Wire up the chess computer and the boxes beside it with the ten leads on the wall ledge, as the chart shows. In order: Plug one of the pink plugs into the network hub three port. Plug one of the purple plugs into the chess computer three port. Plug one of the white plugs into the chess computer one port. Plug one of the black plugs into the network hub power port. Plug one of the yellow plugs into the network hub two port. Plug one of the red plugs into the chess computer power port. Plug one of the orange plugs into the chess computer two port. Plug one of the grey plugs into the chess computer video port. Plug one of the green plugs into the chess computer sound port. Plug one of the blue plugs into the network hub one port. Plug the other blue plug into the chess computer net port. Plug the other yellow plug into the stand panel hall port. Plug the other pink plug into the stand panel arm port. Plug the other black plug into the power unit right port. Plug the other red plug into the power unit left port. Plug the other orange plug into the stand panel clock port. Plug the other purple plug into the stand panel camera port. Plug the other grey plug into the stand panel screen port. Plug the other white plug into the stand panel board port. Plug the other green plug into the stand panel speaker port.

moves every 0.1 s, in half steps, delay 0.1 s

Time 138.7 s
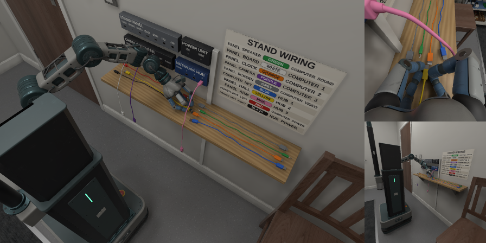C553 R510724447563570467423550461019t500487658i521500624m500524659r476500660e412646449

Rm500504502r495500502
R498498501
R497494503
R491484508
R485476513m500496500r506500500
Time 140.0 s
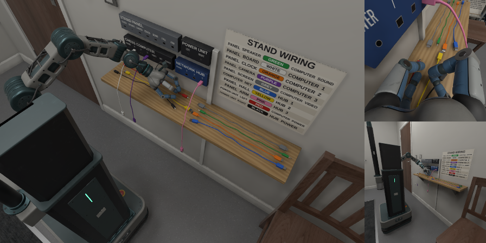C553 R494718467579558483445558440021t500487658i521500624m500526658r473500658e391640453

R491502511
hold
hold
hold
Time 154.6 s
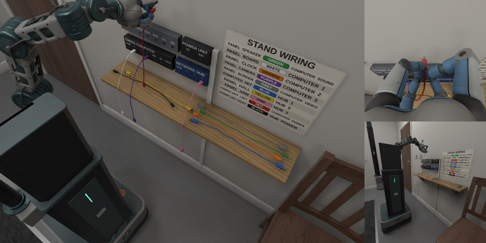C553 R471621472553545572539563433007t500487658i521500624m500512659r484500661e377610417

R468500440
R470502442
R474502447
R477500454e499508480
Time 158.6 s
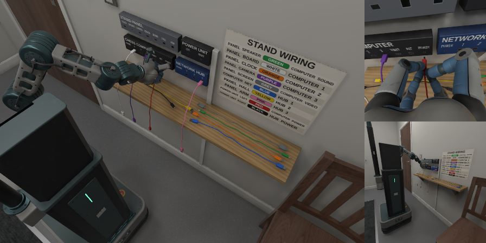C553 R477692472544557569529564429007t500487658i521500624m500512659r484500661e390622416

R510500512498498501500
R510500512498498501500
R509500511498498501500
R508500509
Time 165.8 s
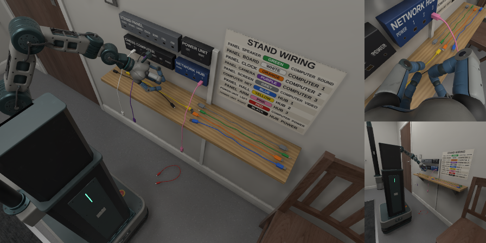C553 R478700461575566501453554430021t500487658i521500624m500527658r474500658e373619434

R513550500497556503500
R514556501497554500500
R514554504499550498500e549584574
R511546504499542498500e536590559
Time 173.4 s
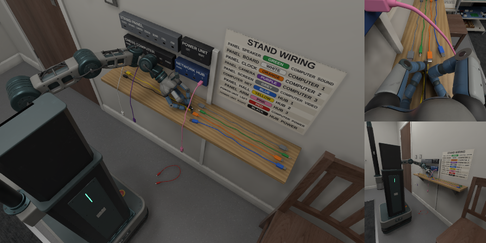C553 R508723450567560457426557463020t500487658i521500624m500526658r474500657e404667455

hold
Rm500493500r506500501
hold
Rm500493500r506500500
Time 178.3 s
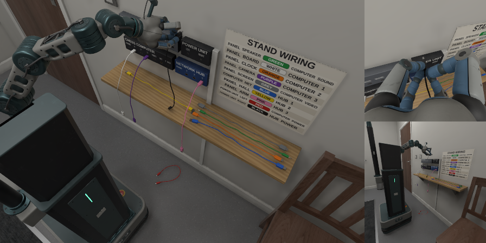C553 R492632458569548554518561423008t500487658i521500624m500513660r484500659e385624413

R444488557504470499500
R447492555503472500500
R456496544503478500500
R470498533503484500500
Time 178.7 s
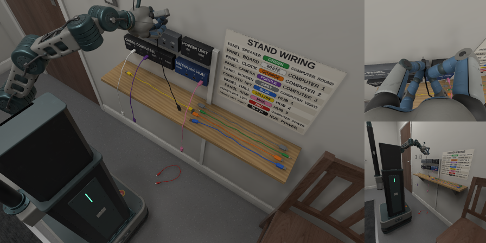C553 R480629470557546568534562429008t500487658i521500624m500513660r484500659e384622413

R480496522503488500500
R492482509
R497464497
R498464478
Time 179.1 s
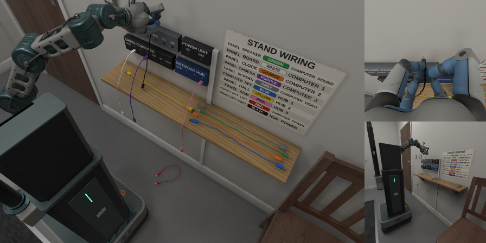C553 R476626474552545572539563433008t500487658i521500624m500513660r484500659e386621414

R496474464e505478491
R494486453e497472487
R492496444e493470485
R493500441e493476485
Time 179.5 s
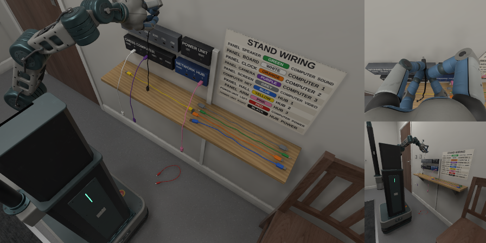C553 R475621466552545572539563433008t500487658i521500624m500513660r484500659e385616412

R492500444e498484486
R494500458
R498502473
R501496486498500501500e507482502
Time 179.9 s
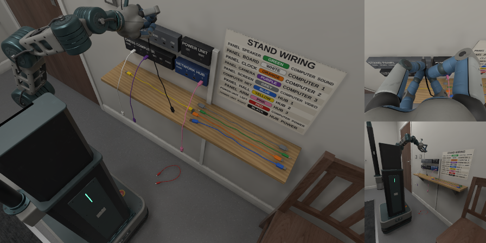C553 R474621455552545572539563433008t500487658i521500624m500513660r484500659e385614409

R501494489e497462515
R500500484e492466515
R497504481
R493502480
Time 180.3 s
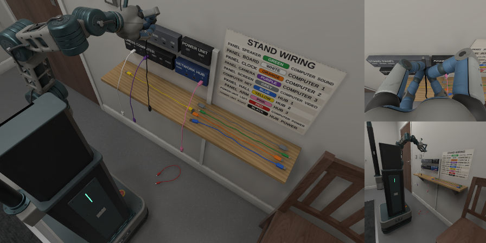C553 R474621452552545572538563432008t500487658i521500624m500513660r484500659e384608411

R493502467e495500460
R493502448e495506434
R491516427e489514421
R483530423500498503500e485516429
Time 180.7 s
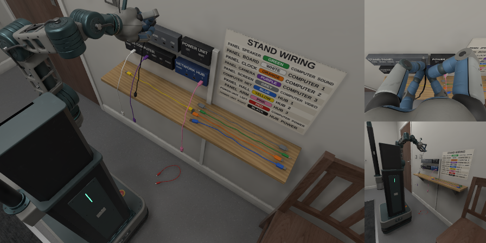C553 R474621447552546572538563432008t500487658i521500624m500513660r484500659e382609403

R493552457e484510459
R510578499495498504500e484506477
R519600520494500505500e488502492
R526614531494500505500e499496506
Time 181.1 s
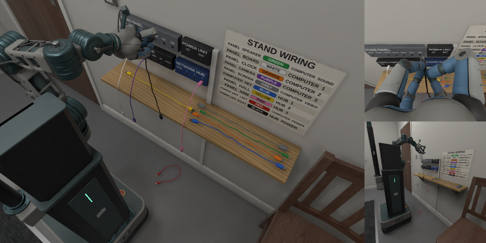C553 R473635440551547572538563432008t500487658i521500624m500513660r484500659e379610397

R527624542492500506500e516490510
R529628544492502506500e532488513
R529626541494502505500e548488514
R529624541494502505500
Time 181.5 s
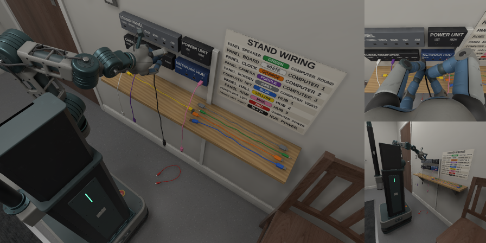C553 R479661448548552570535562430008t500487658i521500624m500513660r484500659e386608399

R530618542494502505500
R530608542493502504500
R529586541494502502500
R528562539497502503500
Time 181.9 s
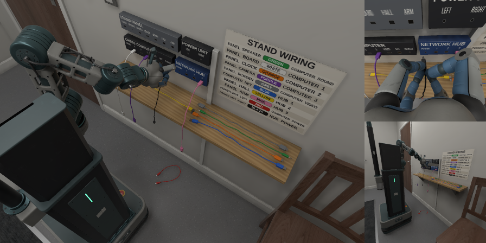C553 R486686457547557568533560427008t500487658i521500624m500513660r484500659e403608402

R522536529498502501500
R517514520
R509502511
hold
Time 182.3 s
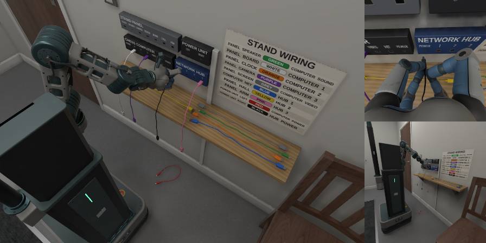C553 R490692462546558567532559426008t500487658i521500624m500513660r484500659e409610404

hold
hold
hold
hold
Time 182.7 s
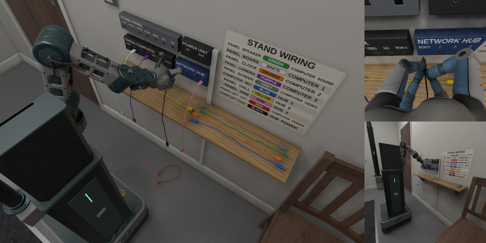C553 R490692463547558567532559426008t500487658i521500624m500513660r484500659e409610405

hold
hold
hold
hold
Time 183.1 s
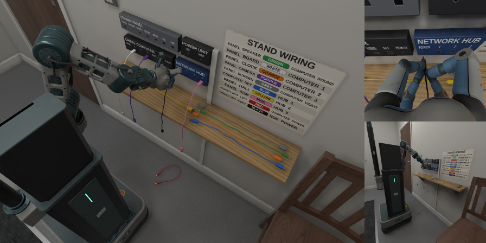C553 R490692463547558567532559426008t500487658i521500624m500513660r484500659e409610405

hold
hold
hold
hold
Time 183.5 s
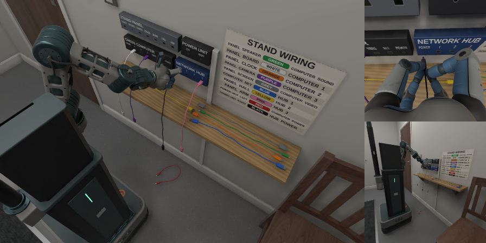C553 R490692463547558567532559426008t500487658i521500624m500513660r484500659e409610405

hold
R503498503498502501500
R505498506498504501500
R506500510500508503500
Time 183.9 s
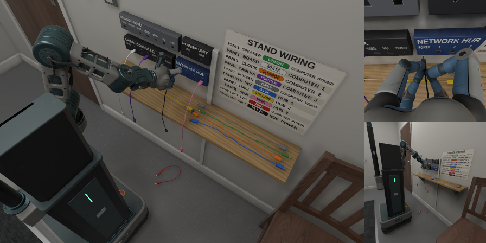C553 R490692463547559566531559426008t500487658i521500624m500513660r484500659e409610405

R507500512498510504500
R507500512498510504500
R507500512500508503500
R508500509
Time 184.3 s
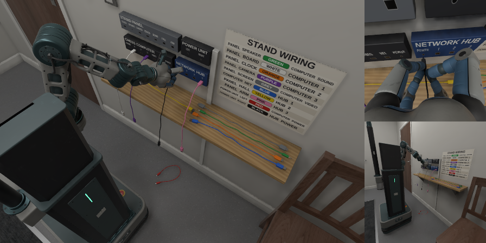C553 R492692465549560563525559423008t500487658i521500624m500513660r484500659e407610408

R506500508500502500500
R505500509
R505498509
R504498507
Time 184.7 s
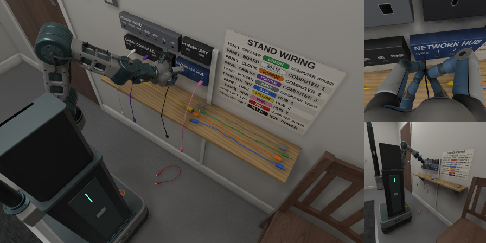C553 R493693467550561561523559423008t500487658i521500624m500513660r484500659e408611409

R504498507500500500500
hold
hold
hold
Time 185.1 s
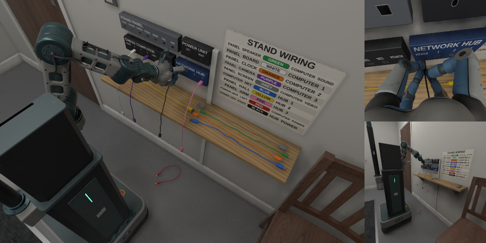C553 R494692467550561561522559422008t500487658i521500624m500513660r484500659e408611409

hold
hold
hold
hold
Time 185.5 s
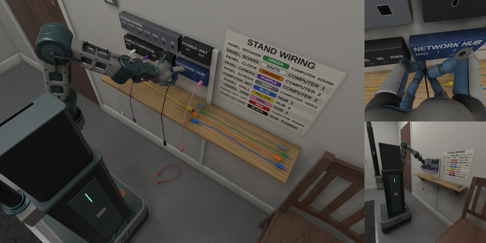C553 R494692467550561561522559422008t500487658i521500624m500513660r484500659e408611409

hold
hold
hold
hold
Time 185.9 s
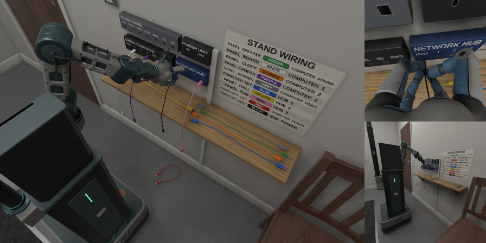C553 R494692467550561561522559422008t500487658i521500624m500513660r484500659e408611409

hold
hold
hold
hold
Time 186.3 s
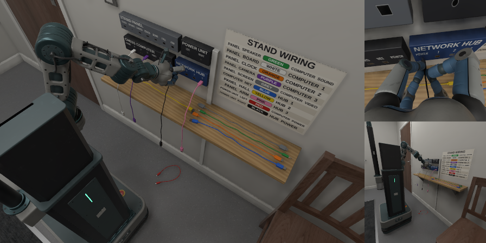C553 R494692467550561561522559422008t500487658i521500624m500513660r484500659e408611409

hold
hold
hold
hold
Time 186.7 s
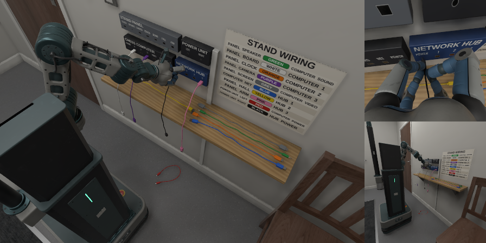C553 R494692467550561561522559422008t500487658i521500624m500513660r484500659e408611409

hold
hold
hold
hold
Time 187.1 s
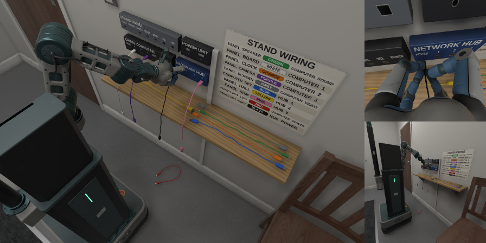C553 R494692467550561561522559422008t500487658i521500624m500513660r484500659e408611409

hold
hold
hold
hold
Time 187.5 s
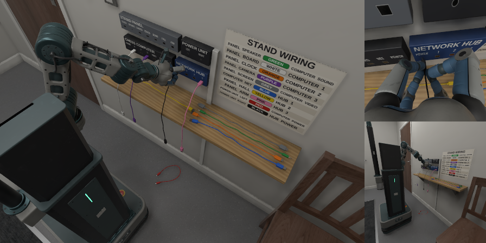C553 R494692467550561561522559422008t500487658i521500624m500513660r484500659e408611409

hold
hold
hold
hold
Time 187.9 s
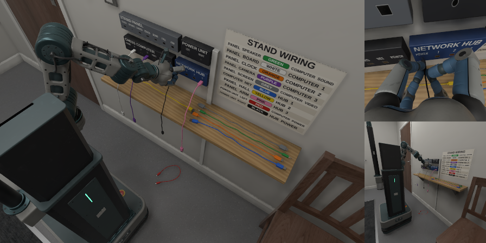C553 R494692467550561561522559422008t500487658i521500624m500513660r484500659e408611409

hold
hold
hold
hold
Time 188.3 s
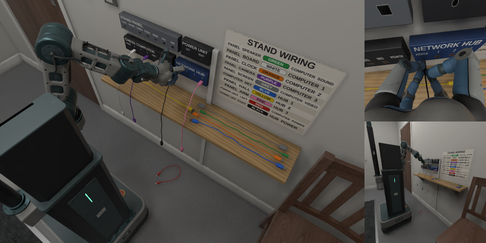C553 R494692467550561561522559422008t500487658i521500624m500513660r484500659e408611409

hold
hold
hold
hold
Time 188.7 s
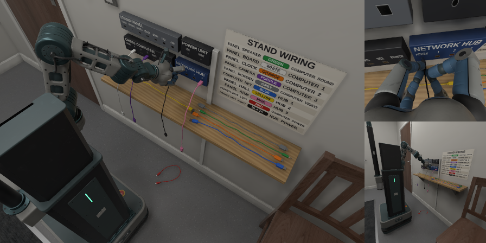C553 R494692467550561561522559422008t500487658i521500624m500513660r484500659e408611409

hold
hold
hold
hold
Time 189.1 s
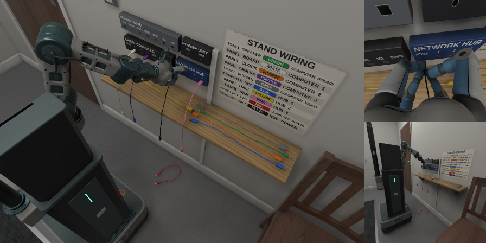C553 R494692467550561561522559422008t500487658i521500624m500513660r484500659e408611409

R501498504
R497500500
R495500494
R491502489
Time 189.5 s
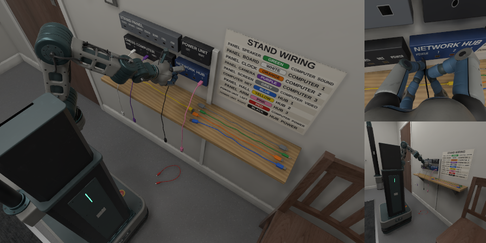C553 R494692467550561561522559423008t500487658i521500624m500513660r484500659e408610409

R491504486
R494504490
R496502495
hold
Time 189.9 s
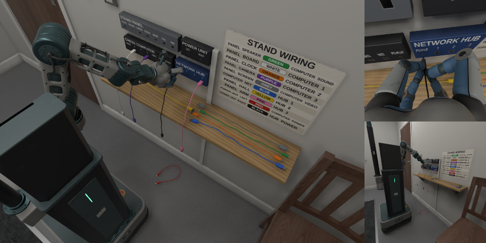C553 R492693465550561561523559423007t500487658i521500624m500513660r484500659e407610408

hold
hold
hold
hold
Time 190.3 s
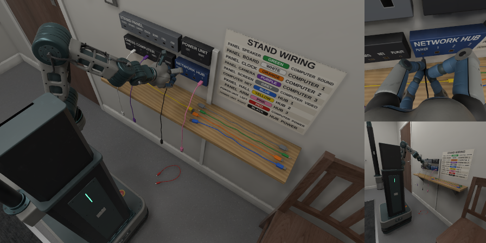C553 R492693465550561561523559423007t500487658i521500624m500513660r484500659e407610408

hold
hold
hold
hold
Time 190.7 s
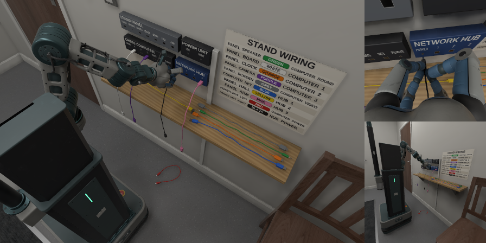C553 R492693465550561561523559423007t500487658i521500624m500513660r484500659e407610408

hold
hold
hold
hold
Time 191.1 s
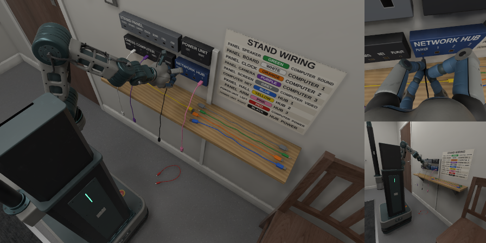C553 R492693465550561561523559423007t500487658i521500624m500513660r484500659e407610408

hold
hold
hold
hold
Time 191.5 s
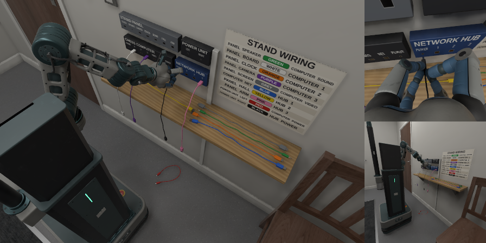C553 R492693465550561561523559423007t500487658i521500624m500513660r484500659e407610408

hold
hold
hold
hold
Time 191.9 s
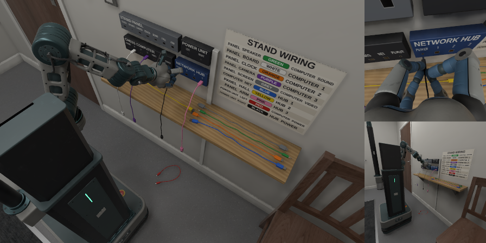C553 R492693465550561561523559423007t500487658i521500624m500513660r484500659e407610408

hold
hold
hold
hold
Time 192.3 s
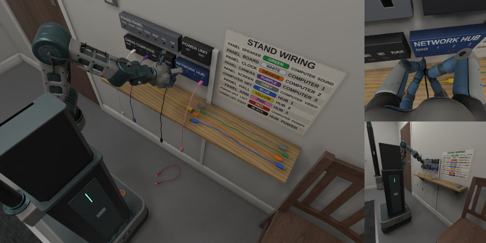C553 R492693465550561561523559423007t500487658i521500624m500513660r484500659e407610408

hold
hold
hold
hold
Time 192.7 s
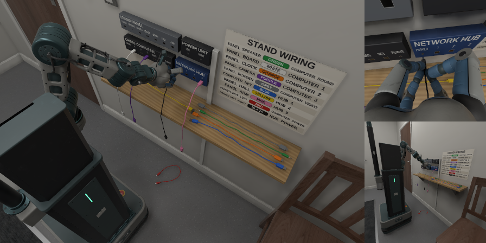C553 R492693465550561561523559423007t500487658i521500624m500513660r484500659e407610408

hold
hold
hold
hold
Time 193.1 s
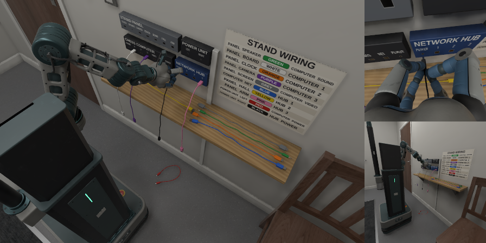C553 R492693465550561561523559423007t500487658i521500624m500513660r484500659e407610408

hold
hold
hold
hold
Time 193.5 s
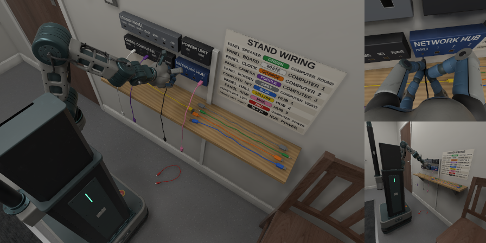C553 R492693465550561561523559423007t500487658i521500624m500513660r484500659e407610408

hold
hold
hold
hold
